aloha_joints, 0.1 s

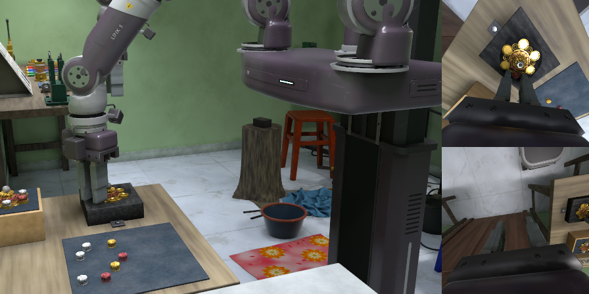R joints 20 23 17 110 0 29 -20, 400 -311 993, 1 0 -100, 0 100 0, 45. L joints -25 58 26 58 0 39 60, 507 -17 847, 0 1 -100, -57 82 1, 21. Torso joints 769. Base. Camera 631 869 1180, -38 -88 -27, -92 40 0
[-0.433, 1.004, 0.449, 1.017, -0.006, 0.675, 1.045, 0.22, 0.344, 0.408, 0.303, 1.912, 0.002, 0.511, -0.346, 0.48, 0.769, 0.000, 0.000, 0.000]

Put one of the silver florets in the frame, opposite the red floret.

[-0.432, 0.975, 0.451, 1.036, -0.006, 0.685, 1.079, 0.22, 0.344, 0.407, 0.303, 1.912, 0.002, 0.511, -0.346, 0.48, 0.769, 0.000, 0.000, 0.000]
